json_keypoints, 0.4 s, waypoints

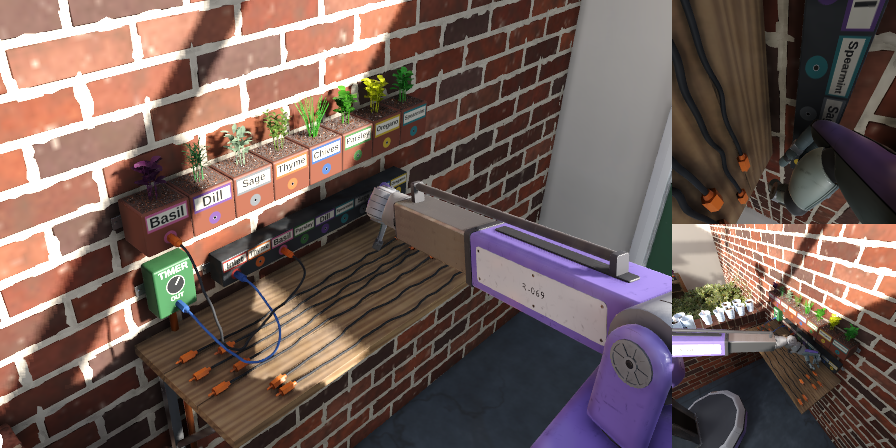R 769 -400 69, -12 -81 -57, 99 -11 -4, 7, tips 15 29 122, 15 65 123, 6 37 87, -9 31 78, -18 32 70. Base. Camera -41 696 878, 58 -62 -53, -73 -68 0
{"arm": {"points": [783.6, -302.5, 137.1, 756.2, -398.5, 69.2, 782.7, -401.5, 68.0], "thumb": [15.1, 29.3, 121.8], "index": [15.3, 65.3, 122.6], "middle": [6.4, 36.7, 86.7], "ring": [-8.6, 31.3, 78.3], "little": [-18.1, 32.0, 70.4]}, "base": [0.0, 0.0, 0.000]}

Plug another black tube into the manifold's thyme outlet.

{"arm": {"points": [776.3, -295.4, 79.2, 756.4, -392.9, 10.8, 783.2, -394.0, 9.8], "thumb": [15.0, 29.9, 121.8], "index": [15.2, 64.3, 122.7], "ring": [-8.7, 31.0, 77.2], "little": [-18.2, 32.8, 70.1]}}
